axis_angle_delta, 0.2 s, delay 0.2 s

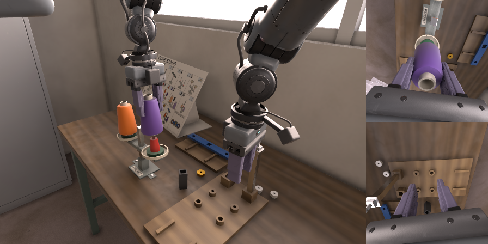R 349 -336 190, 0 0 -100, -98 -21 0, 40. L 288 -52 254, 0 -10 -99, 100 4 0, 50. Base. Camera -9 -592 528, 54 70 -46, 80 -61 1

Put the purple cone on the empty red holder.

right position: 0.0 0.0 0.0
left position: 0.0 -0.3 -2.4; gripper: 4.0
base: 0.0 0.0 0.0
